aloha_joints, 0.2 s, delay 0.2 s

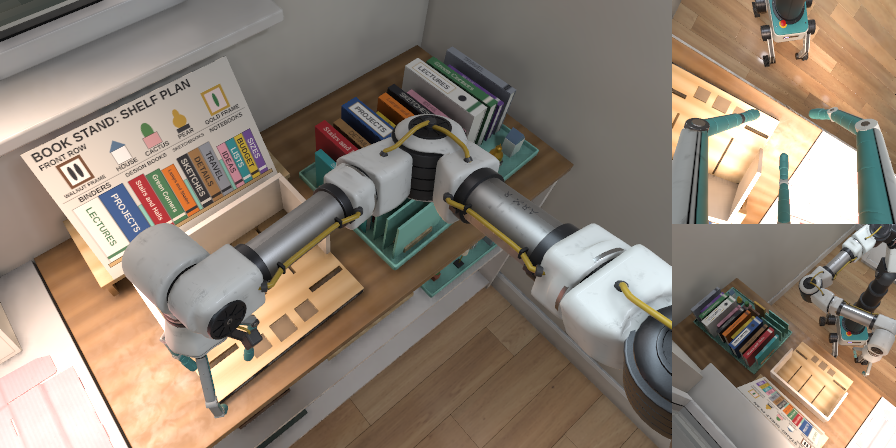R joints 65 53 -65 114 85 -94 7, 525 -210 232, -4 15 -99, 64 76 9, 86, tips 0 -49 200, 43 25 200, -43 25 200. Torso joints 460. Base. Camera 318 -43 1007, 8 -51 -85, -99 -16 0
[1.136, 0.918, -1.131, 1.984, 1.476, -1.649, 0.127, 0.49, 0.000, -0.049, 0.200, 0.043, 0.025, 0.200, -0.043, 0.025, 0.200, 0.460, 0.000, 0.000, 0.000]

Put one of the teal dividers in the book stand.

[0.976, 1.274, -1.054, 2.172, 1.518, -1.447, 0.301, 0.37, 0.000, -0.040, 0.200, 0.036, 0.021, 0.200, -0.036, 0.021, 0.200, 0.460, 0.000, 0.000, 0.000]
